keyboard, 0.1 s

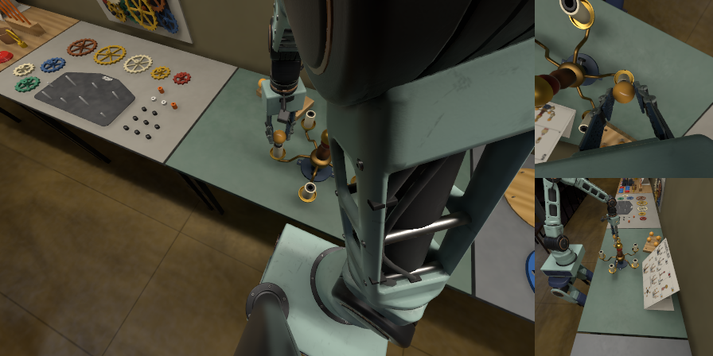R 38 495 391, 0 100 0, -97 0 -24, 42. Base. Camera 682, 0 90 44, 100 0 0

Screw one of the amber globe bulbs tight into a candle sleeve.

> x6
